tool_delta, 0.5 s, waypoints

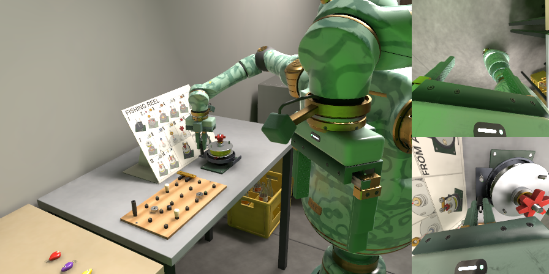R -40 593 1349, 1 100 1, 95 0 -31, 13. L 141 270 393, 0 100 0, -29 0 96, 110. Base. Camera 670, -1 38 92, 100 4 0

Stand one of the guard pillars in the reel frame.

R501500505501499500490 L500500500 B500500500
